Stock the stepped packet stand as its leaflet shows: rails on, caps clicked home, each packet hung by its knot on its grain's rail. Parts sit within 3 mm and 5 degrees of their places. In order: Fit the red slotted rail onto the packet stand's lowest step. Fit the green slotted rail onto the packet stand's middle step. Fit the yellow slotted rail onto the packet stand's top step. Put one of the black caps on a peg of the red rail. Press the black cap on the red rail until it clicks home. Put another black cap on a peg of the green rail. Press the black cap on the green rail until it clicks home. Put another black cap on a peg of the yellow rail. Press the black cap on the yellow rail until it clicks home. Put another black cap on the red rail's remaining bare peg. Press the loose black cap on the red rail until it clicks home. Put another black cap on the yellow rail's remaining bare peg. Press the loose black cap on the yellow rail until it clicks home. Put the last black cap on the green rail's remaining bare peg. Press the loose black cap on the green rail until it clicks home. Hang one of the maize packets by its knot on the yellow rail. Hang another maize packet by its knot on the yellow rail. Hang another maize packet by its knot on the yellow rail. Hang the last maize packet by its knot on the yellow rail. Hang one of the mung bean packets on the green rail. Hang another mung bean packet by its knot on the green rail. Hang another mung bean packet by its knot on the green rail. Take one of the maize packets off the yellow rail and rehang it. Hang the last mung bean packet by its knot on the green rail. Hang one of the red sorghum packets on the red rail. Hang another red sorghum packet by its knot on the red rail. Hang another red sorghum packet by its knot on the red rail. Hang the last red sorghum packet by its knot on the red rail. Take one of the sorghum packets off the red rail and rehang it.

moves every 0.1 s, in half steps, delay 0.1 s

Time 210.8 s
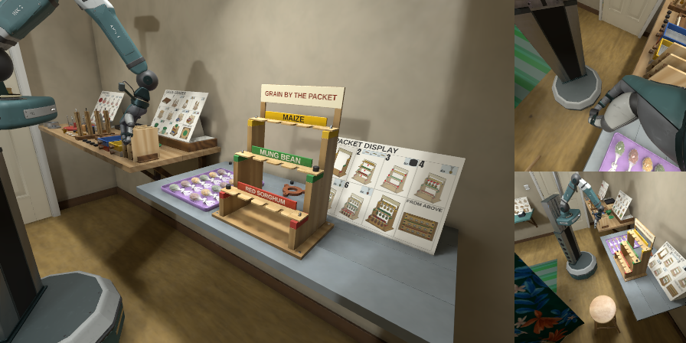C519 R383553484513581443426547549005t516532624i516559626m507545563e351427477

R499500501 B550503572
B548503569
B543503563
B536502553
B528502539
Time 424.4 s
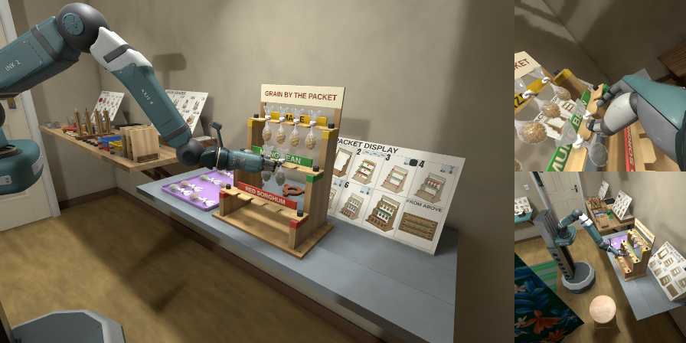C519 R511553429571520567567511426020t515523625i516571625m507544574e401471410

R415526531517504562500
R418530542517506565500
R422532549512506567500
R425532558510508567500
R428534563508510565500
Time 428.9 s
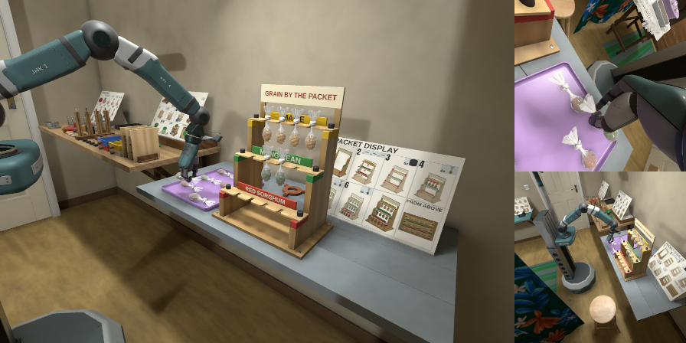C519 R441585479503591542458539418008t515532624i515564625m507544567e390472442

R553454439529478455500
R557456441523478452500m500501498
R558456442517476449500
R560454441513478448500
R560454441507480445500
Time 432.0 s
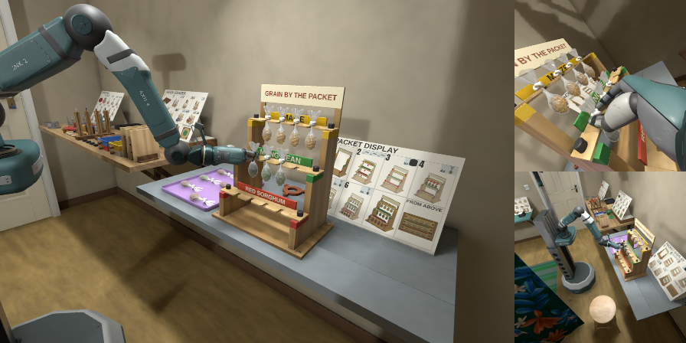C519 R498553452562515577578500437009t515531625i515565625m507545563e400472419

Rt500492500i500507500m500499505
Rt500494500i500503500m499500506
R500500500i500501500m499500506
Rm499500506
R492498491500502500500m500500502
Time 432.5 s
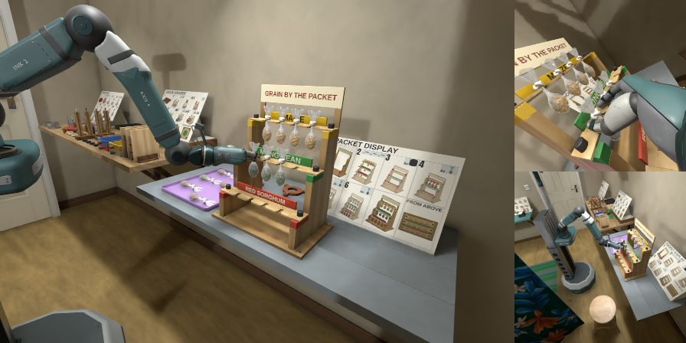C519 R498553452562515577578500437020t515523624i515571625m506545569e400472419

R480494474500504500500m500500502
R471484450500508500500m500500502
R465476425499512501500m500500502
R469464404499516501500
R479454391499518501500m500500501
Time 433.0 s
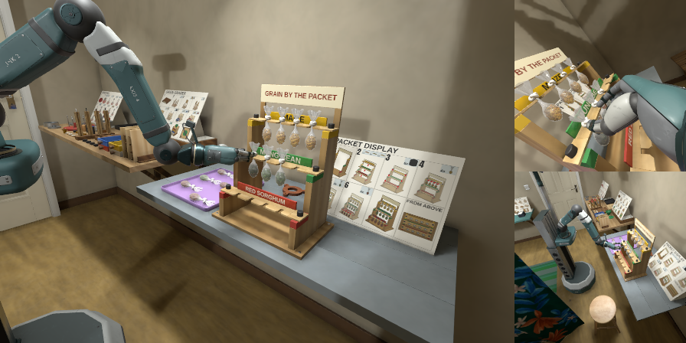C519 R492550441566515573574500433020t515523624i515571625m506544573e396466415

R484450384499520501500
R484448381499522501500
R481446381499522501500
R479448380499522501500
R479448383499522501500
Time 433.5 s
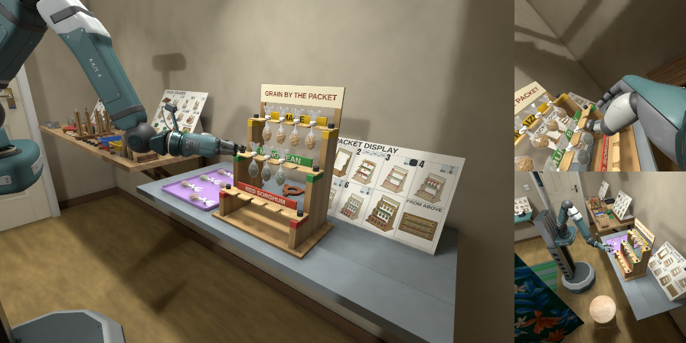C519 R487537410579517559560500420020t515523624i515571625m506544574e385454402

R482450391500522500500
R485460411500518500500
R489472435497512500500
R495484460499508499500
R497492480500504500500
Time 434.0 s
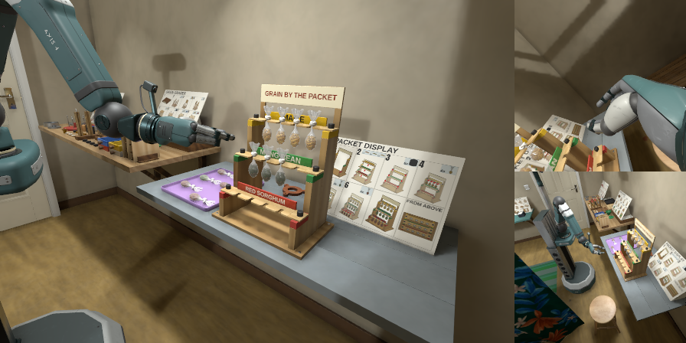C519 R482525385587518545546500411020t515523624i515571625m506544574e373446395

hold
hold
R500502500
B504500506
R500500500 B514500519
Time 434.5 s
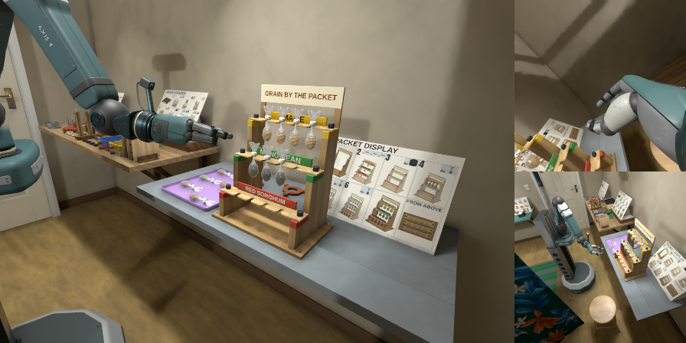C519 R482524382588518544545500410020t515523624i515571625m506544574e372446395

R503500503 B528501535
B539501547
R503502506 B546502554
R499500501500500500500 B548502559
R499500501 B545502557
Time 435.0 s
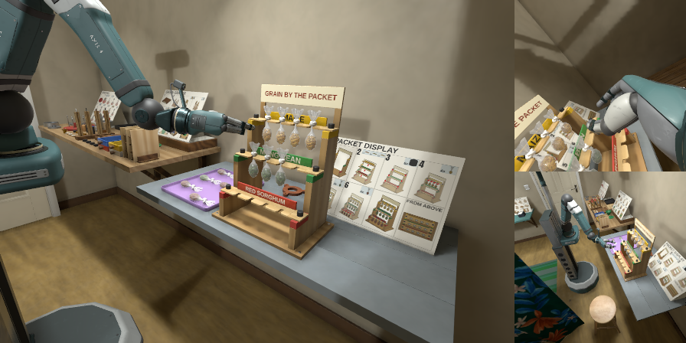C519 R495524418580518557558500419020t515523624i515571625m506544574e384446413

B539501549
R499498499 B528501536
B515500520
R497498494
hold
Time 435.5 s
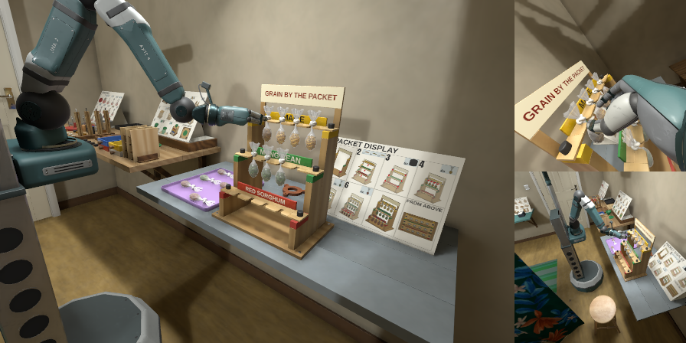C519 R503524457570518569570500428020t515523624i515571625m506544574e394446435

hold
hold
hold
hold
hold
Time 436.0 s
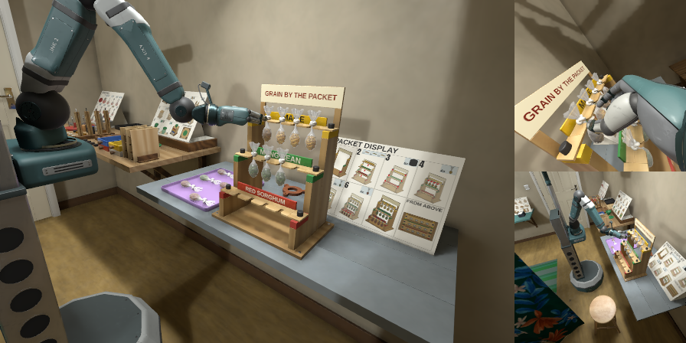C519 R502524456570518569570500428020t515523624i515571625m506544574e394446435

hold
hold
R501500501t500501500i500499500
R510500513500498500500
R520500523500496500500
R524500527500496500500
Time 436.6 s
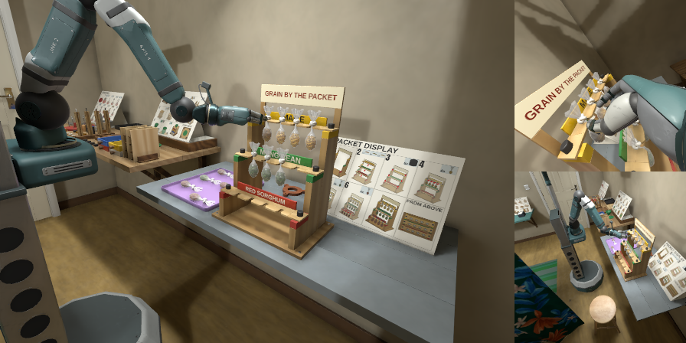C519 R503524458570518569570500429019t515523624i515570625m506544574e395446435

R521500527500496500500t500505500i500495500
R518500524501496501500
R515498521t500505500i500495500
R507500513500498500500t500505500i500495500
R501500504t500504500i500495500
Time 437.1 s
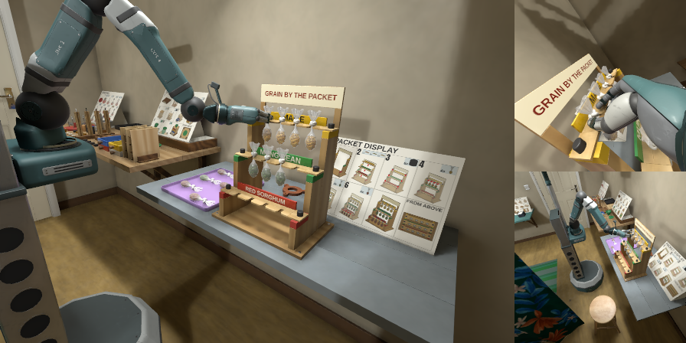C519 R509524465567518572573501432012t515528624i515566625m506544574e398449437

Rt500504500i500495500
Rt500502499i500497499
Rt501506498i501494498m500500498
Rt501509497i501491497m500500497
hold
R497496494t501509498m500500497
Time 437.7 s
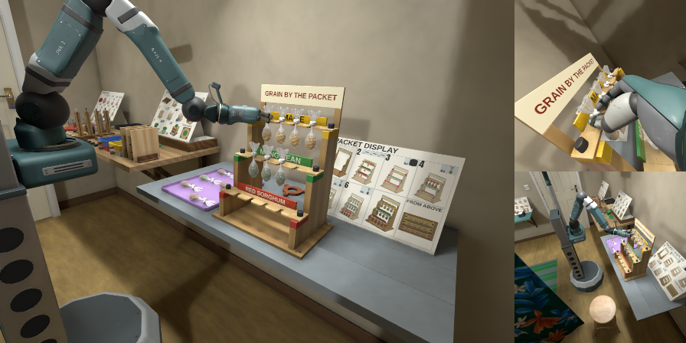C519 R509524465567518572573500432008t515531624i515562625m506544573e398449437

R492492489500502500500m500500497
R482494476500504500500m500500497
R473498467500506497500i502491498m500500497
R469498466503506492500
R468496470507506487500m500500497
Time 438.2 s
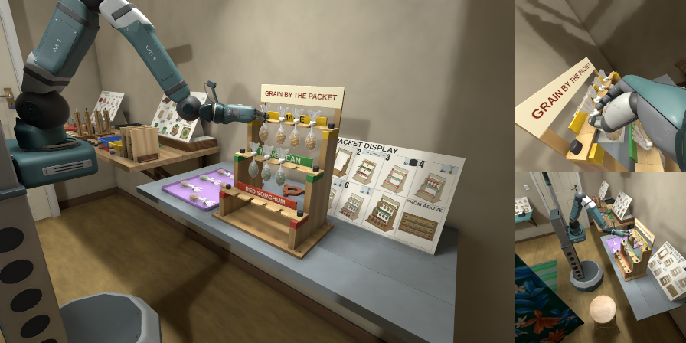C519 R505523460569518570571500430008t515531624i515562625m506544568e396447436

R466488480510504482500
R460482488510502476500m500500497
R442476493507500476500
R425472498504498482500m500501497
R431476504501498487500
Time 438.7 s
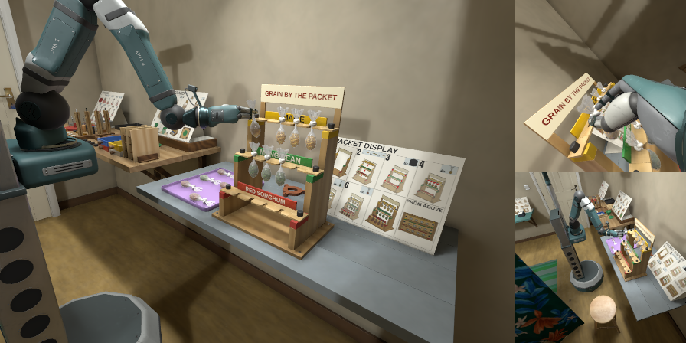C519 R494519455572500569569492428008t515531624i516562626m506544564e395446435

R450488510500496494500
R476496510
hold
hold
hold
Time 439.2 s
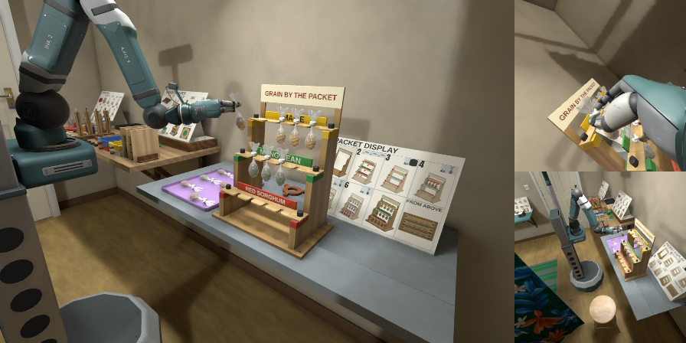C519 R482515456571496570570489429008t515531624i516562626m506545562e389443435

hold
hold
B496500497
B484500488
B469501476
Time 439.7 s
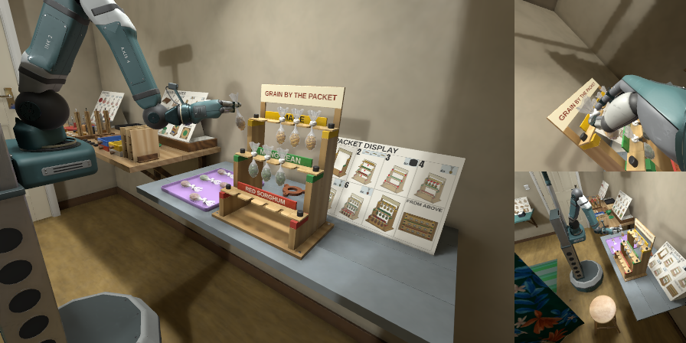C519 R482515455571496570569489429008t515531624i516562626m506545562e389443434

B456501465
B448502460
R499500499499500499500 B448502459
B454502464
B466501474
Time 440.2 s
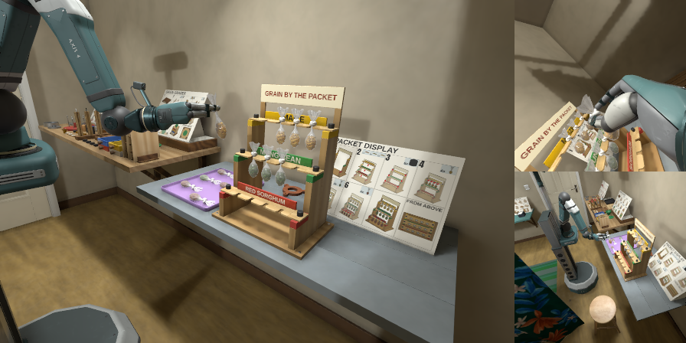C519 R469515416580496560559488420008t515531624i516562626m506545562e376443411

R501500504 B482501487
R503502506 B500500492
B518500483
R504502501 B534499466
B544499454
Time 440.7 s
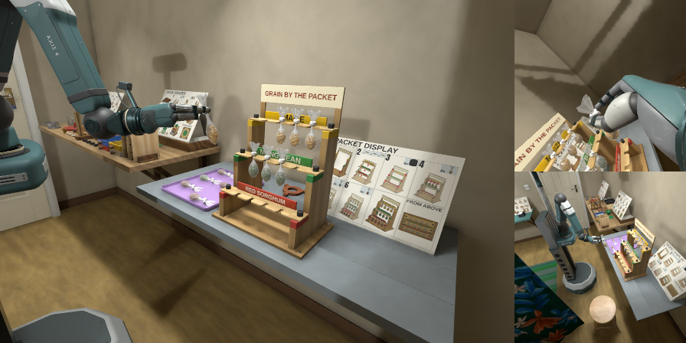C519 R469515405584496554553488416008t515531624i516562626m506545562e372444403

B547498450
R501500499 B543499454
B531499467
B515500484
R494498500
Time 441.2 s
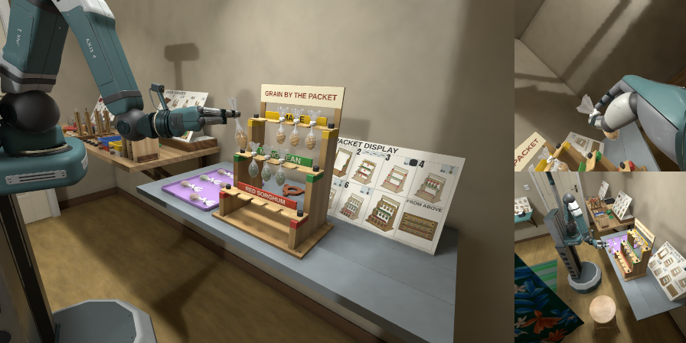C519 R486516395592497540539488409008t515531624i516562626m506545562e390444408

Rt502509498i500491497
R500500500
hold
hold
hold
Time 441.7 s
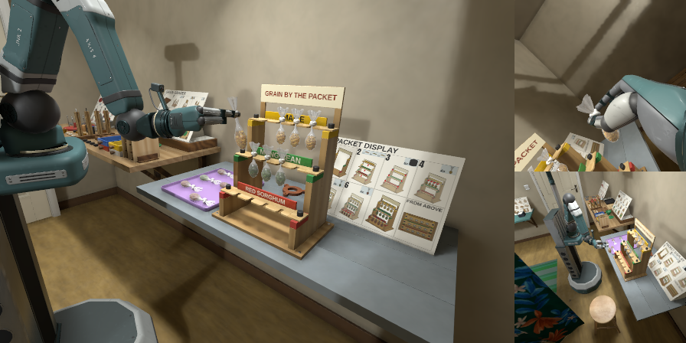C519 R486515395591496540540488409008t516531624i515562625m506545562e391444409

hold
R506500517501496501500
R510498535501492501500
R517496559501486504500
R522496579503482506500
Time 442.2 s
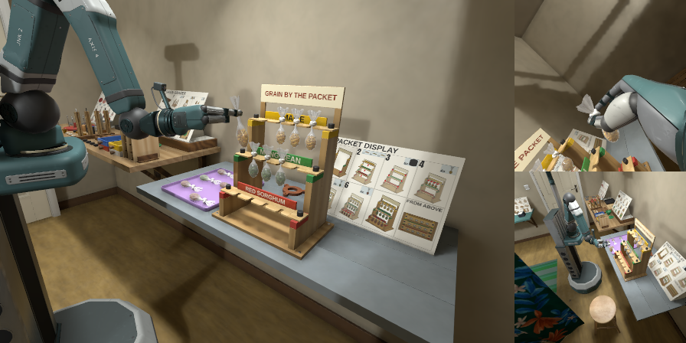C519 R487515401590497544544489411008t516531625i515562625m506545562e391443410

R528494596504478507500
R529494609503476509500
R528494613503476509500
R528498613503476511500
R529502615501476513500
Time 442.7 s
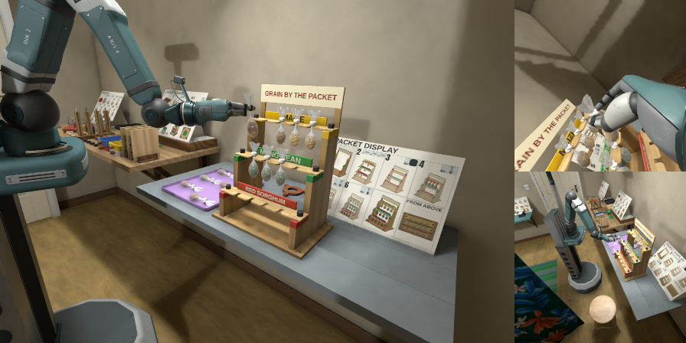C519 R495514428579501562562496421008t516531625i515562625m506545562e390443417

R528508613501478513500
R525522602497480514500
R521536581493484516500
R515538555491490514500t500509497
R510530533493494510500
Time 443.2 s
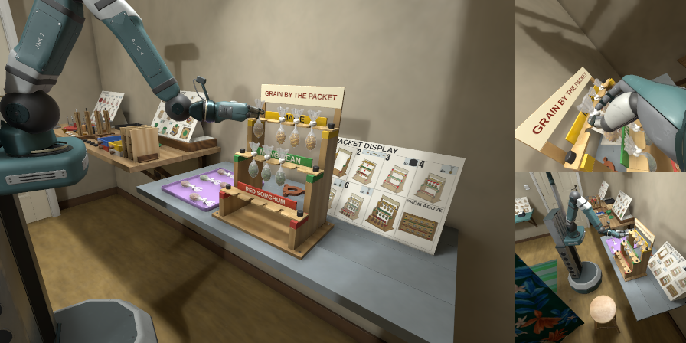C519 R501520454566512574574504433008t516531625i515562625m506545562e393445424

R504516516494496506500
hold
hold
hold
R508502509504500499500
R515502518507498496500
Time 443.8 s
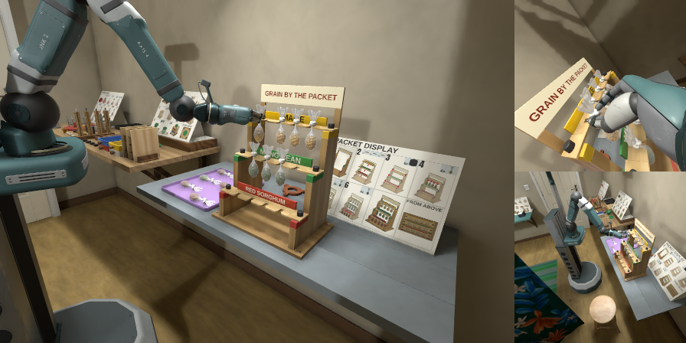C519 R502523457564517575575504434008t516531624i515562625m506545562e395446425

R520502523507498496500
R520500523504496499500
R517500523
R515500521t500507498i501494498
R511504514500498500500t500502499i500498499
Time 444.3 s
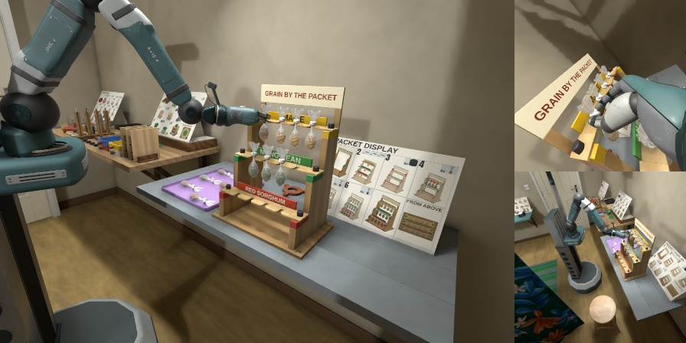C519 R507523463563512577577505437008t515531624i515562625m506545562e400449428

R507506507t500499500i500501500
R503504503t500497500i500503500
Rt500495500i500505500
Rt500492500i500508500m500499505
Rt500495500i500506500m500499504
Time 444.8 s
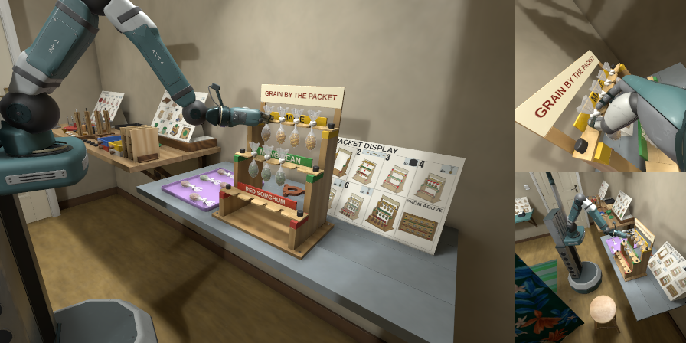C519 R509524465562512578578505437013t515528624i515565625m506545562e402450429

Rm500500506
Rm500500506
Rm500500506
Rm500499504
Rm500499503
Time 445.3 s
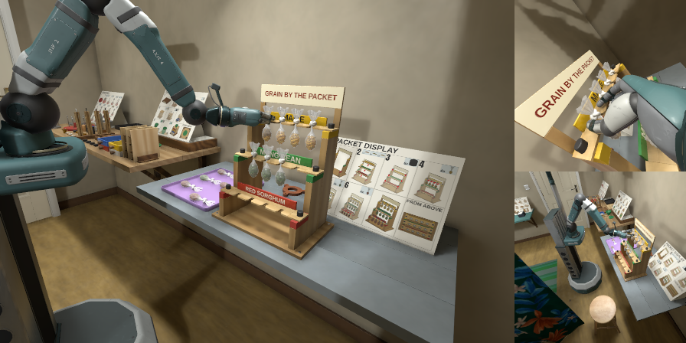C519 R509524465562512578578505437020t515523624i515571625m506544571e402450429

R494498491m500500502
R483496480500502500500
R469490469499504504500
R455480460499506510500
R448470464498504521500
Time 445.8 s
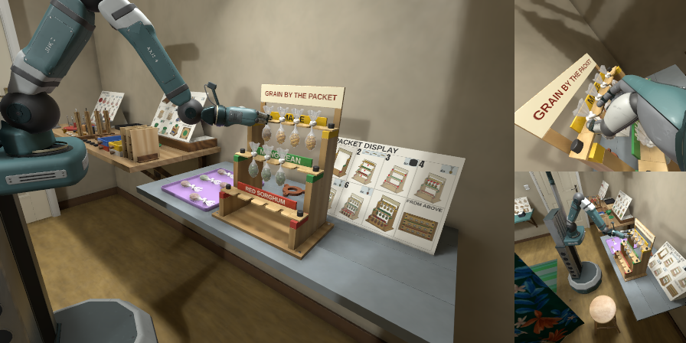C519 R505524461563513576576506436020t515523624i515571625m506544574e398447427

R449462477497504534500
R452460488497502540500
R456464493498502535500
R463472494498502527500
R473480496497500520500
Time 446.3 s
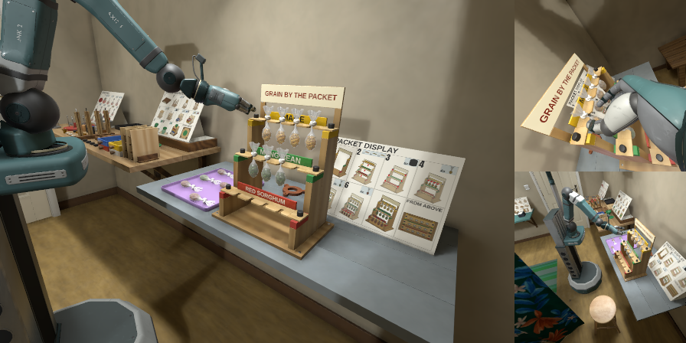C519 R492515455559531574570526433020t515523624i515571625m506544574e373437421

R484490498499500513500
hold
hold
hold
R500498500
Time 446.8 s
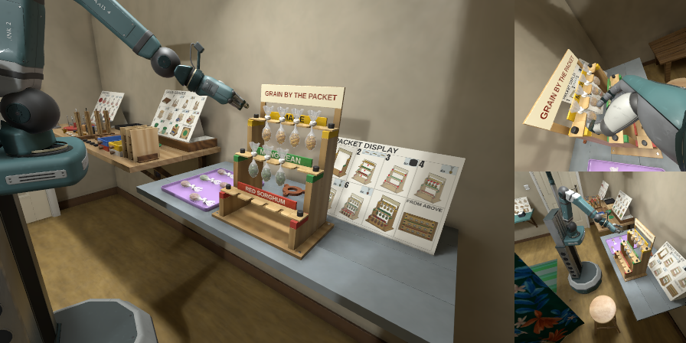C519 R488513454556537574567532433020t515523624i515571625m506544574e367436419

B502500505
B506500517
B512500533
R501502504 B518501547
B522501558
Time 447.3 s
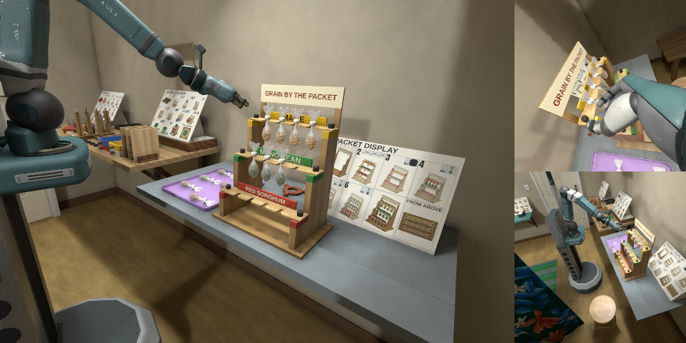C519 R487512467551537578571532438020t515523624i515571625m506544574e368436422

B524501563
B525501565
B524501564
B521501558
B517501547
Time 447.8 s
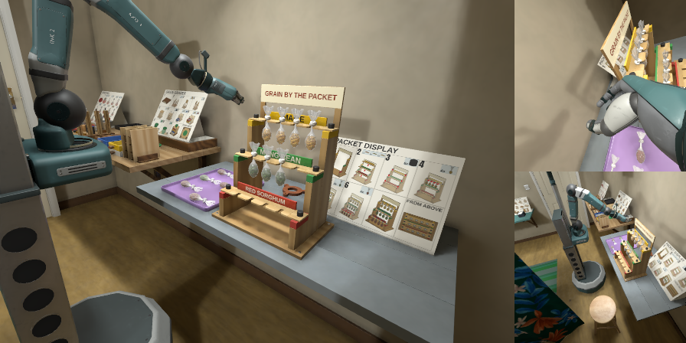C519 R479513508531537588584532457020t515523624i515571625m506544574e375436436

R499498499 B512500532
B506500516
R500498497
hold
hold
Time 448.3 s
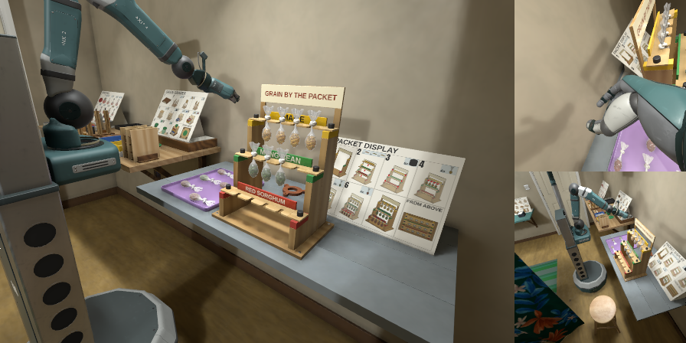C519 R475512521524537590587532464020t515523624i515571625m506544574e376436442

hold
R499512501499502510500
R499528501497506523500
R497546503496510535500
R493562504493514547500
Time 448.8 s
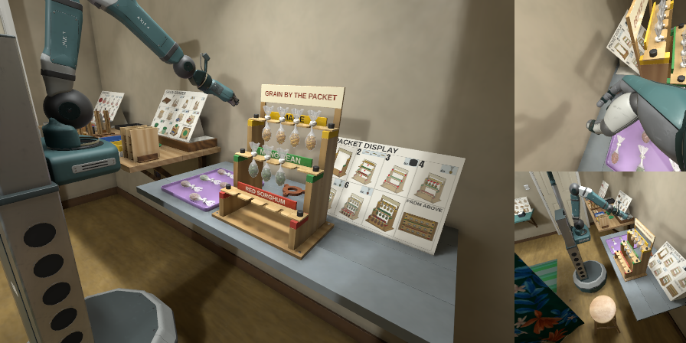C519 R474517521522541589582542461020t515523624i515571625m506544574e377436443

R489574506488518557500
R487580507484522561500
R486580508480526559500
R483580508478528558500
R483580508476530555500
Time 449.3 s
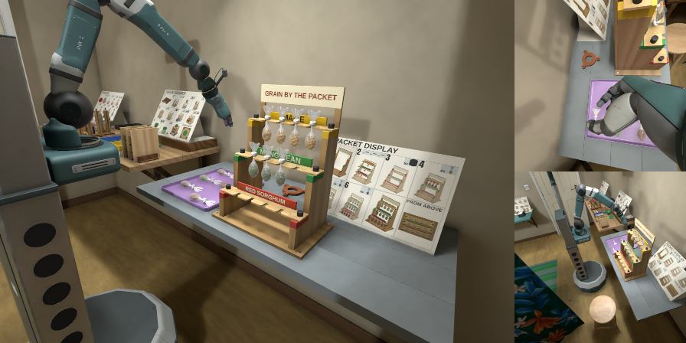C519 R470538523512561578541569440020t515523624i515571625m506544574e388440452

R480582508470532552500
R480582508467534549500
R479582507464536544500
R476582507462534541500
R476584507457534537500
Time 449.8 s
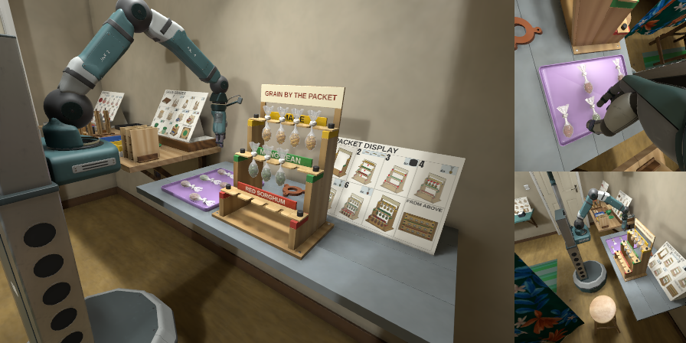C519 R464561524501584554486554417020t515523624i515571625m506544574e405452469

R477586506455532534500
R479586504450530529500
R479580501453528524500
R482574498456524518500
R486554497467516513500
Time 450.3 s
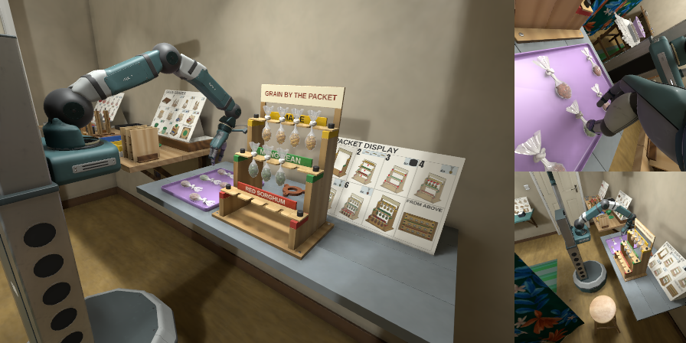C519 R457585524486598515451507413020t515523624i515571625m506544574e421481488

R489538497477510508500
R493518496489506503500
hold
hold
hold
